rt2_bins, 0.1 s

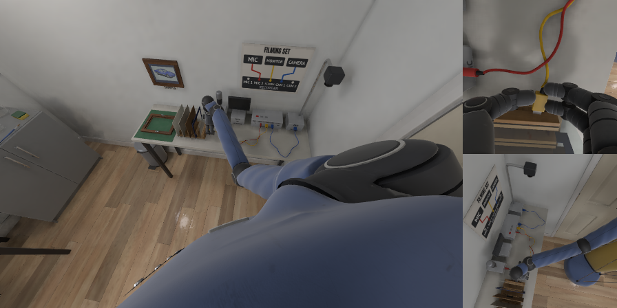R 882 -293 43, 0 0 -100, -80 60 0, 12, tips 0 -18 158, 15 15 159, -15 18 160. Base. Camera 120 -39 931, 48 -26 -84, -48 -87 0

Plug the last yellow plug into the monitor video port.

0 123 129 137 128 128 119 255 128 128 128 128 128 128 128 128 128 128 128 128
